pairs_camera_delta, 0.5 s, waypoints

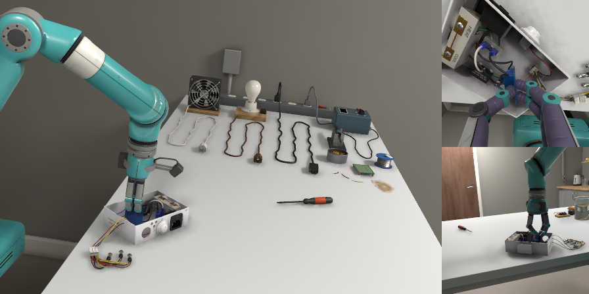R -184 125 1140, -17 91 38, -3 38 -92, 0, tips 0 -6 122, 10 5 123, -10 5 123. Camera 573, 11 -94 -34

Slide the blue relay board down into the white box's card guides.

position x=-1 y=-7 z=-6 rotation rx=+2.4 ry=+5.5 rz=+0.0 thumb thumb_x=+0 thumb_y=+23 thumb_z=-14 index index_x=+0 index_y=-20 index_z=-11 middle middle_x=+0 middle_y=-20 middle_z=-11
